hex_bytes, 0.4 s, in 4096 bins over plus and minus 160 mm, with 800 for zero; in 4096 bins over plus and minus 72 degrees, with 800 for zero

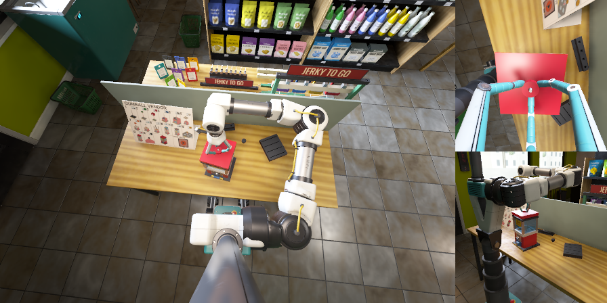R -51 819 327, 0 100 0, 72 1 70, 31, tips 0 -23 199, 17 10 199, -20 11 199. Base. Camera 1126, 0 93 36, 100 0 0

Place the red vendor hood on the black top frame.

80280583F800800800E85800800800800800800800800800800800800
